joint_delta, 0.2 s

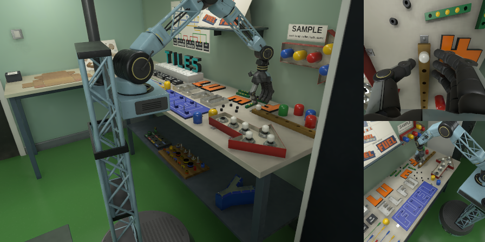R joints -18 53 -19 86 22 45 -15, 815 76 95, 0 0 -100, 100 9 0, 42, tips 0 -34 176, 30 31 178, 0 32 178, -30 31 178. Torso joints 699. Camera -162 -1074 630, 34 84 -42, 92 -39 -4

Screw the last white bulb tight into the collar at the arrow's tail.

R503510504499502491499500t500499500i500500500m500500500r500500500
